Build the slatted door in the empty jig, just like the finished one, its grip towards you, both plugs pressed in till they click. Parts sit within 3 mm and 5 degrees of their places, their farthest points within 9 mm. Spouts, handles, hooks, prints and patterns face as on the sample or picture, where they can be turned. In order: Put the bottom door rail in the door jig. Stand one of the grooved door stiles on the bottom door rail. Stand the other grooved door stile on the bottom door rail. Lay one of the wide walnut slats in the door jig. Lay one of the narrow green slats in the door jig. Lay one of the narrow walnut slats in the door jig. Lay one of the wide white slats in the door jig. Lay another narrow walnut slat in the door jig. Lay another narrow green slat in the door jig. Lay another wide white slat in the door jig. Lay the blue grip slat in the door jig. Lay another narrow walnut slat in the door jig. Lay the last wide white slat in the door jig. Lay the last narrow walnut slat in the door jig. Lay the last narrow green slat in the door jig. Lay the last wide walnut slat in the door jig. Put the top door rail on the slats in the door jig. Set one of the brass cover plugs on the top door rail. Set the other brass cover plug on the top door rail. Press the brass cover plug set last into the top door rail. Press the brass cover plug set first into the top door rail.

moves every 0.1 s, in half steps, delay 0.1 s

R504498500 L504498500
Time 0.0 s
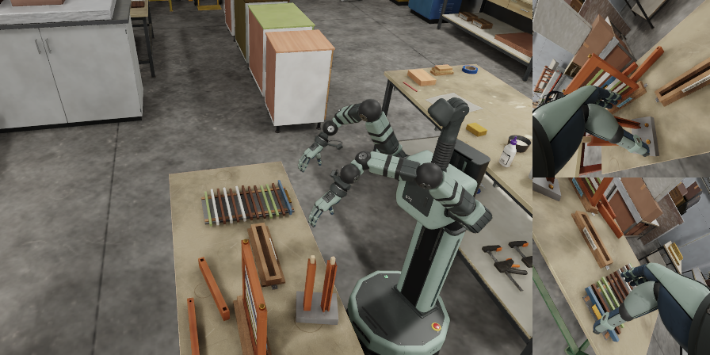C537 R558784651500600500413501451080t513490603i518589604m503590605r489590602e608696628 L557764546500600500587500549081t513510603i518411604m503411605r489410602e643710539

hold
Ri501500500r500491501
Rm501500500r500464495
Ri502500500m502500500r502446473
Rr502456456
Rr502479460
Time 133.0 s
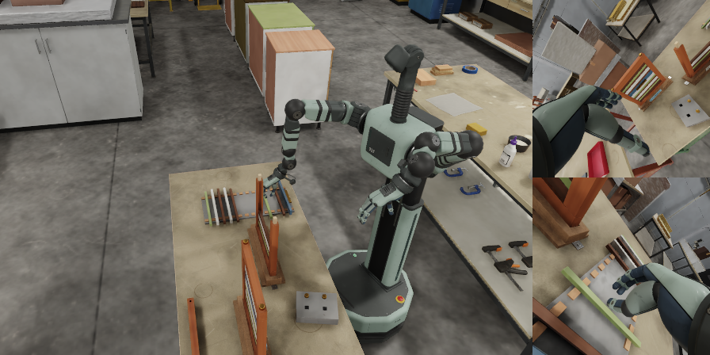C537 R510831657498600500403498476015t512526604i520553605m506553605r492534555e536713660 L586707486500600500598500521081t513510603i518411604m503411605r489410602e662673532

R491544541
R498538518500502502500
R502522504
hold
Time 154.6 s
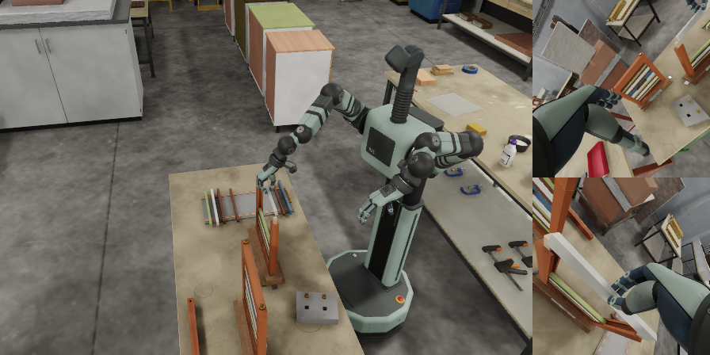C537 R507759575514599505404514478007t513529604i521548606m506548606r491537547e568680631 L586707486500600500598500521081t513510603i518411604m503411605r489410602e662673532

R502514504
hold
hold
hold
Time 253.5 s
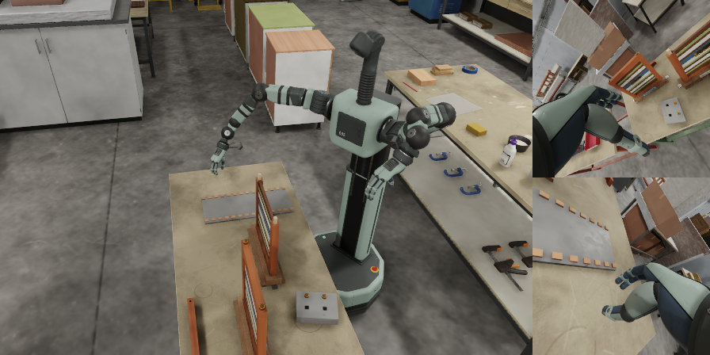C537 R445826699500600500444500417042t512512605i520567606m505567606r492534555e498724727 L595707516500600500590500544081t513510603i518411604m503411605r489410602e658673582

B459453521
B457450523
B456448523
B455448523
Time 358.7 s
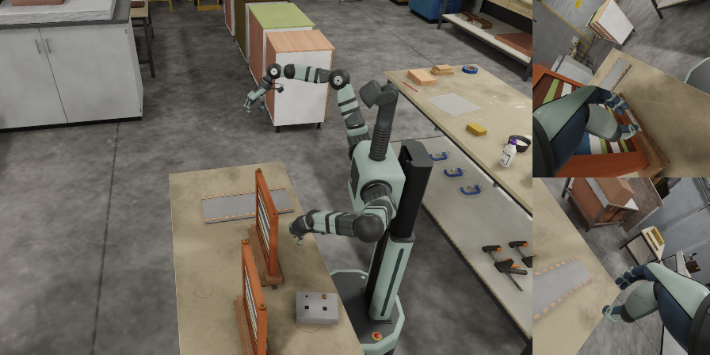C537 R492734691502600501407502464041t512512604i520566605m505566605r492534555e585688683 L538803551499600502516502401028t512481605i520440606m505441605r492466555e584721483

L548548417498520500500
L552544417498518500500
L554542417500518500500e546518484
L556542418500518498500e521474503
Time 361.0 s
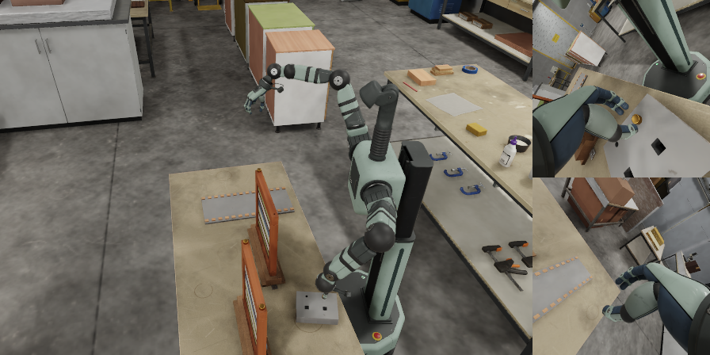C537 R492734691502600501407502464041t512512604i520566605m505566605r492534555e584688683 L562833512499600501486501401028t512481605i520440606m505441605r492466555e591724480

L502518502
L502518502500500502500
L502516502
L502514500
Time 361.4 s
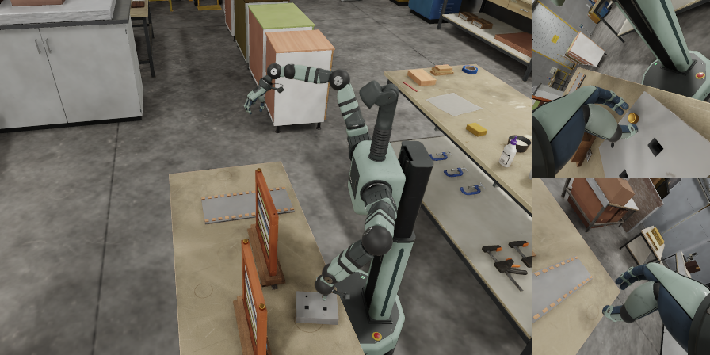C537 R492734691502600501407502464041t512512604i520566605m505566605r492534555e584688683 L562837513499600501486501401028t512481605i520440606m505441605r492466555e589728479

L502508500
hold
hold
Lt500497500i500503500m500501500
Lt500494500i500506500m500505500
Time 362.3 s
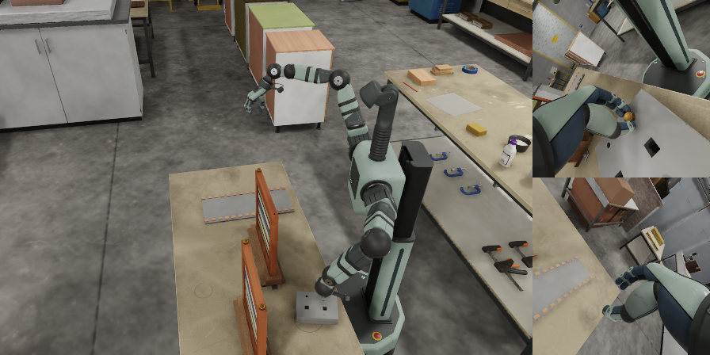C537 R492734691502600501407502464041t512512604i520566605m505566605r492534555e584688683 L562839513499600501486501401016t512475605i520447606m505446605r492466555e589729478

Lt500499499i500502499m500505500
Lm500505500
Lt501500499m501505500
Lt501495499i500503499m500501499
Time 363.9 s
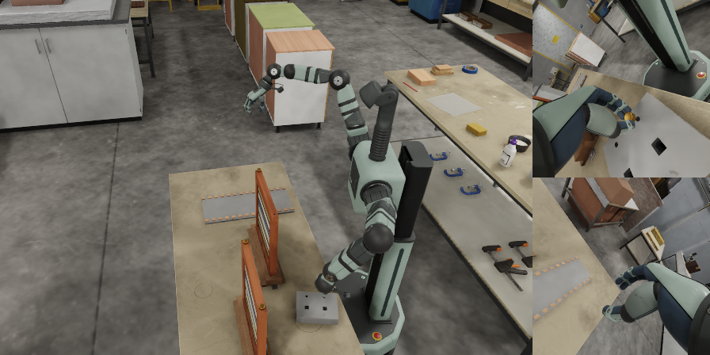C537 R492733691502600501407502464041t512512604i520566605m505566605r492534555e584688683 L562832513498600501486501401010t512473604i520450606m505451605r492466549e590725479

L444452519500488500500t502488496i499507497r499499499
L424460524500484500500
L413462527500484500500t503487496r500499499
L407458530500482500500r500499499
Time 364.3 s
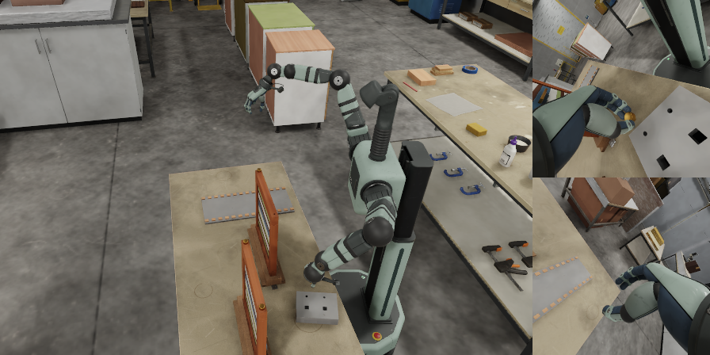C537 R492734691502600501407502464041t512512604i520566605m505566605r492534555e584688683 L548822517499600501495501400010t512473604i520450606m505451605r491465548e589721482

L411450529500480500500
L417442530500476500500i499508497r500499499
L435426528500472500500
L453412526500468502500
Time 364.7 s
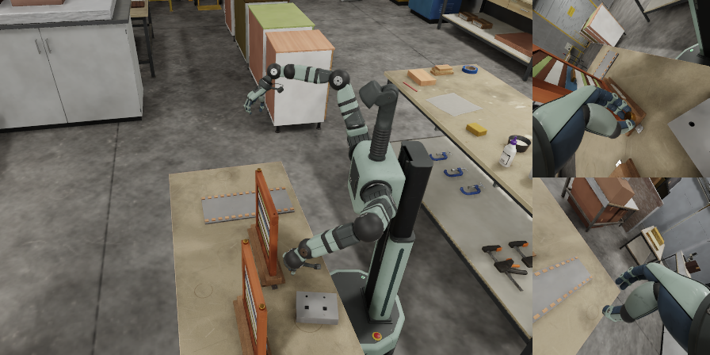C537 R492734691502600501407502464041t512512604i520566605m505566605r492534555e584688683 L530813522499600501509501400010t512473604i520450606m506451605r491464547e583719485

L476400521500466502500e543478493
L500400516500466500500e557480489
L514412512500470500500t502486495m499506497e556498483
L519426510502476500500t502485495i497509497e548546462
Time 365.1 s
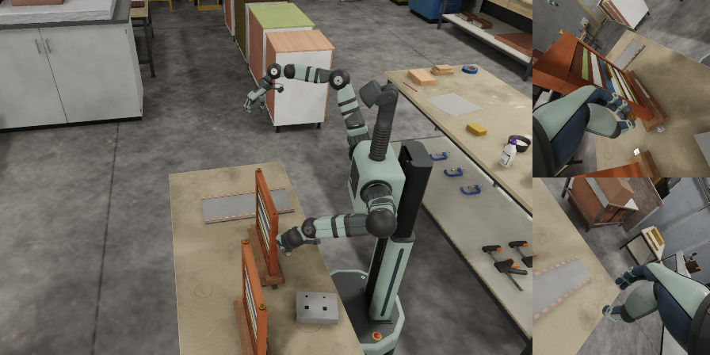C537 R492733691502600501407502464041t512512604i520566605m505566605r492534555e585688683 L524789527499600500536501407010t512473604i521450605m506452605r492464547e592714484

L521432507502478500500t502484495e529572458
L519420508500474500500e517554474
L514406512498470498500i498510497e505514493
L497398525498468498500e489476511
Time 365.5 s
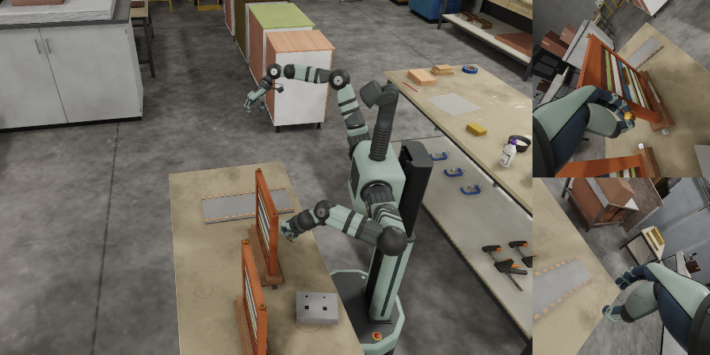C537 R492734690502600501407502464041t512512604i520566605m505566605r492534555e584688683 L528772529499600501554502416009t512472604i520449606m505452605r492464547e600725477

L476404537500468500500e471452526
L457414544500472500500e454442538
L443426545500476500500e443444545
L443450543500480500500e447456545
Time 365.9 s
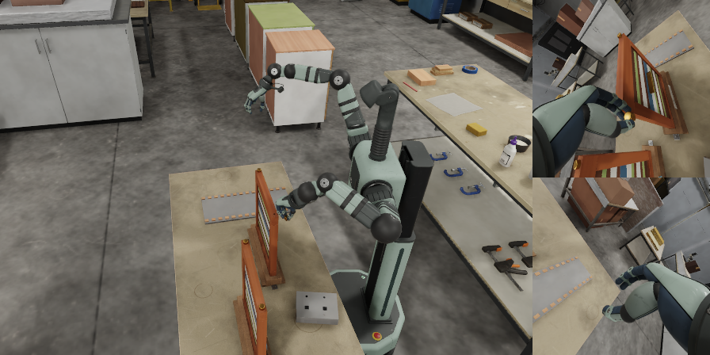C537 R492733691502600501407502464041t512512604i520566605m505566605r492534555e584688683 L521752536499600500572501430009t512472604i520449606m505452605r492464547e595717482

L454478534500484502500
L474502519500490502500
L495520507
L504518500
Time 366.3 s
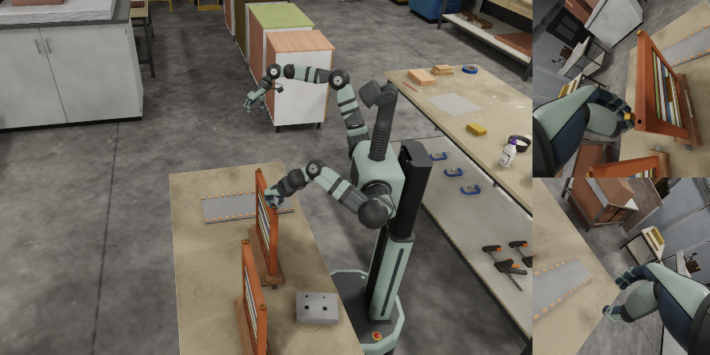C537 R492734691502600501407502464041t512512604i520566605m505566605r492534555e584688683 L512749543499600500579501438009t512472604i520449606m505452605r492464547e586710489

L504506498
hold
hold
hold
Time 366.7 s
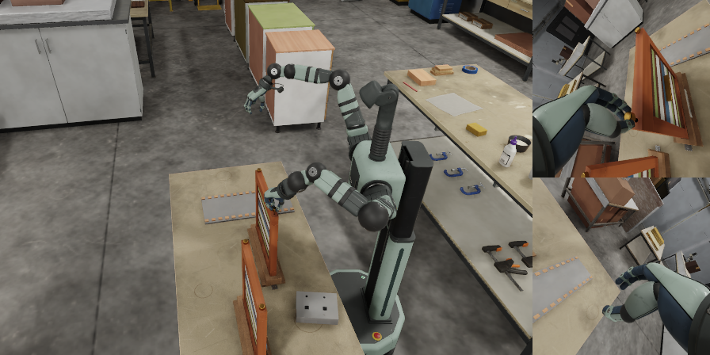C537 R492733691502600501407502464041t512512604i520566605m505566605r492534555e584688683 L512751542499600501579501438009t512472604i520449606m505452605r492464547e586711488

hold
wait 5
L504500498
hold
L502498500
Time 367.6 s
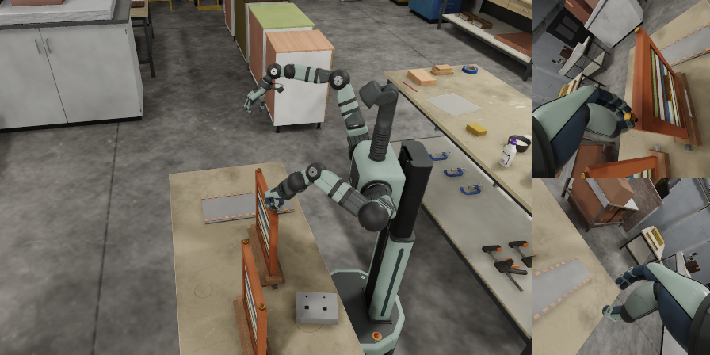C537 R492734691502600501407502464041t512512604i520566605m505566605r492534555e584688683 L512751542499600501578501438009t512472604i520449606m505452605r492464547e586711488

hold
Lt502486495i498511496
hold
hold
L502502498
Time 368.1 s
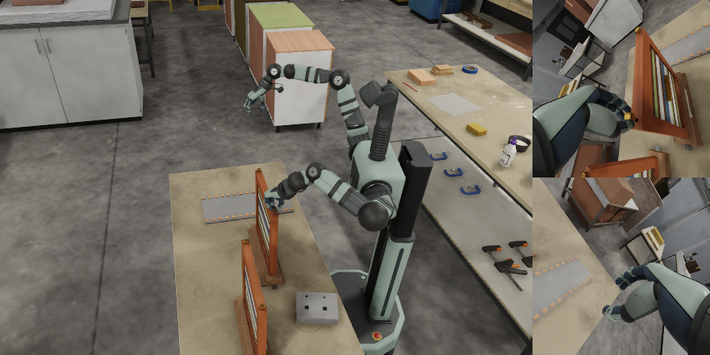C537 R492734691502600501407502464041t512512604i520566605m505566605r492534555e584688683 L512751542499600501578501438009t512472604i521449606m505452605r492464547e586711488

L500506498
L500508498
L500508498
L502508498
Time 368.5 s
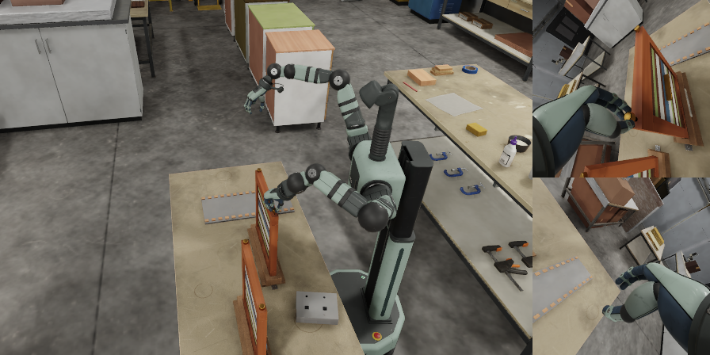C537 R492734691502600501407502464041t512512604i520566605m505566605r492534555e584688683 L512752542499600501578501438009t512472604i521450606m505452605r492464547e586712488

L502506500
L502504500
hold
hold
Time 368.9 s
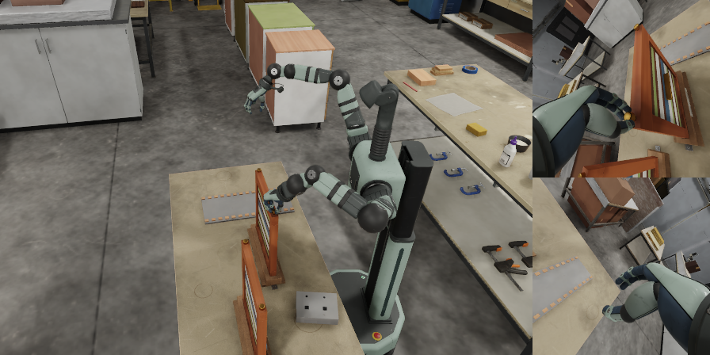C537 R492734691502600501407502464041t512512604i520566605m505566605r492534555e584688683 L512753542499600501578501438009t512472604i521450606m505452605r492464547e585712488

hold
hold
L504504500502500500500t504477491i497515494m500509496
L502504500t505472487i496518492m500512494
L502504498t505471487
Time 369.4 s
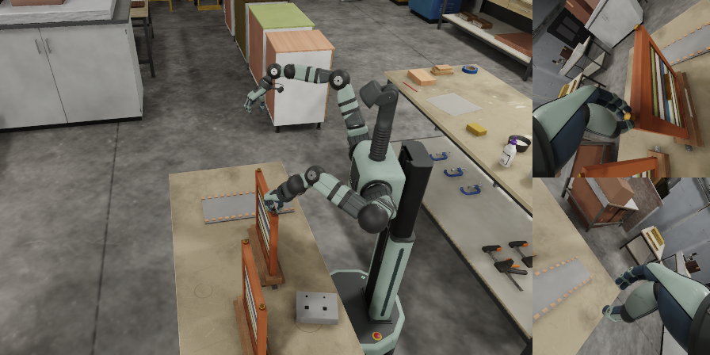C537 R492734691502600501407502464041t512512604i520566605m505566605r492534555e584688683 L512753542499600501578502438008t512472604i521450606m505452605r492464547e586713487

L504504498
L506506499i498519492
L504508501
L502510500
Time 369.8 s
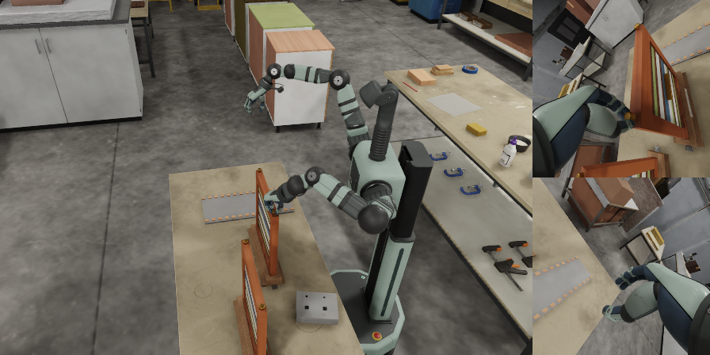C537 R492734691502600501407502464041t512512604i520566605m505566605r492534555e584688683 L512754542498600502578502438009t512473604i516449605m506453605r492464547e586713487

L502514498
Lt503470486i502519492
L502510498500500498500
hold
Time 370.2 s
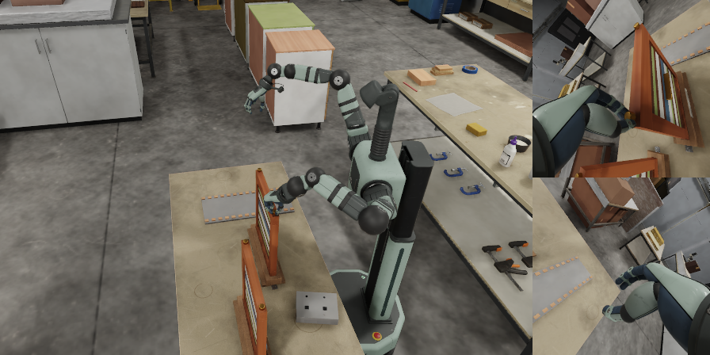C537 R492734691502600501407502464041t512512604i520566605m505566605r492534555e584688683 L512754542498600502578503438008t514473604i515450605m506454604r492464547e586714487

Lt501470486
hold
hold
L504504500t500474488i501517493m499507496
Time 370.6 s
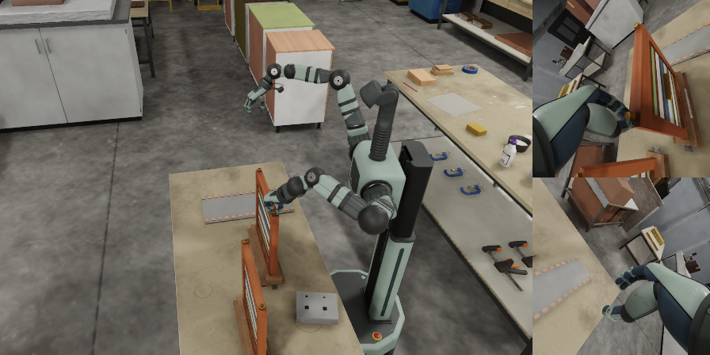C537 R492734691502600501407502464041t512512604i520566605m505566605r492534555e584688683 L511754542499600502578502438008t513473604i516450605m506454604r492464547e586714487

L504498501500500500500t500481493i502513495m499505498
Lt500494498i501504499m500502499
Lt501501500i498500500m501500500
Li497500500m500499500
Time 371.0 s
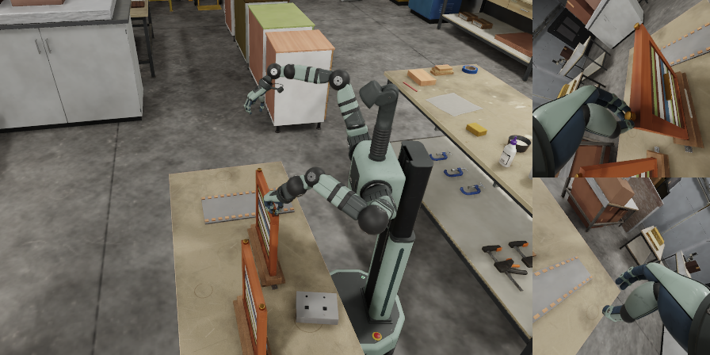C537 R492734691502600501407502464041t512512604i520566605m505566605r492534555e584688683 L512754542499600502578502438009t511473604i519449606m506454604r492464547e586713487

Lt501501500i498500500m500499500
Lt501501500i499499500m500498500
Lt501503500i498497499m500496500
Lt501506500i499493499m500490500r500501502
Lt500507500i501492499m500486501r500501504
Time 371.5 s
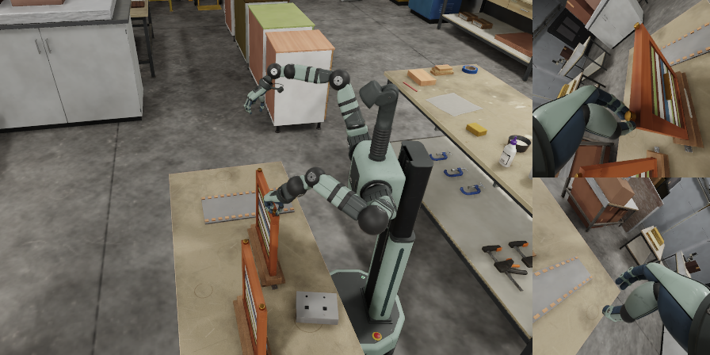C537 R492734691502600501407502464041t512512604i520566605m505566605r492534555e584688683 L512754542499600502578502438013t512475604i516447606m506452604r492464547e586713487

Lt500504500i502495500m500490501r500501504
Li502499500m500496501r500501505
Li503501500r500501504
Lr500501504
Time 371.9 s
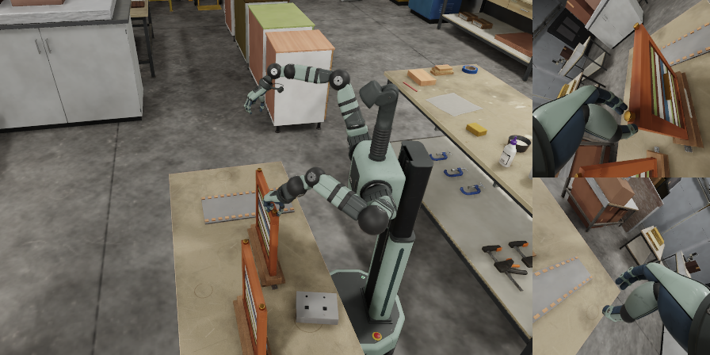C537 R492734691502600501407502464041t512512604i520566605m505566605r492534555e584688683 L512754542499600502578502438029t513481604i517440605m505440605r492465551e586713487

hold
hold
L502482500
L502466500
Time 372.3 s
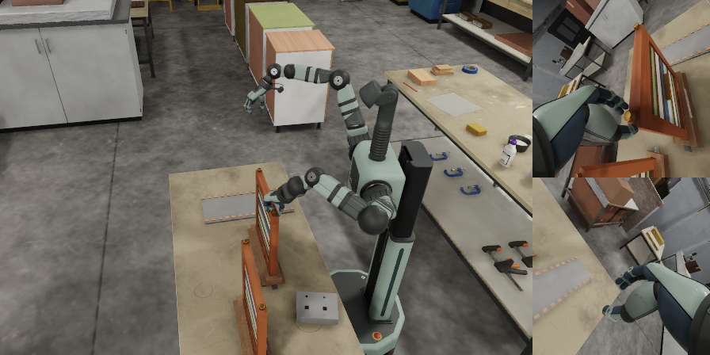C537 R492734691502600501407502464041t512512604i520566605m505566605r492534555e584688683 L512754542499600502578502438028t513481604i520441605m505440605r492466555e586713487

L504464501
L504470501
L502480500
hold
